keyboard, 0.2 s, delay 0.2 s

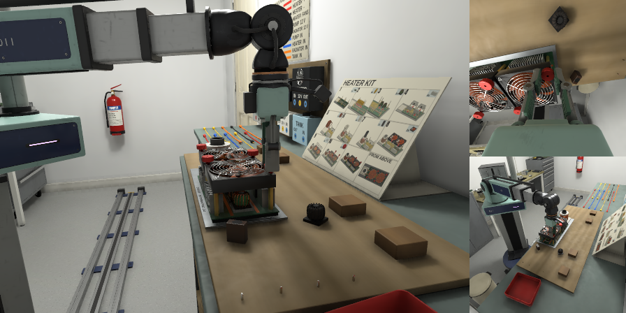R 62 150 569, 0 100 0, 5 0 -100, 23. Base. Camera 276, -1 24 97, 100 3 0

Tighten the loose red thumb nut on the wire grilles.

> e26 x6
